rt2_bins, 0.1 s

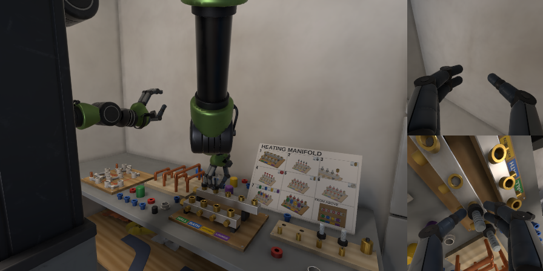R 546 54 118, -15 6 -99, -90 41 16, 29, tips 0 -24 145, 12 23 146, -12 23 146. L 394 222 479, 88 0 47, 47 0 -88, 44, tips 0 31 145, 12 -30 147, -12 -30 147. Base. Camera -195 -395 481, 81 56 -17, 57 -82 0

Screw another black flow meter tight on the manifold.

0 128 129 128 128 130 168 209 128 130 128 128 127 128 128 127 128 128 128 128 128 128 128 165 128 128 128 128 128 128 128 128 128 128 128 128
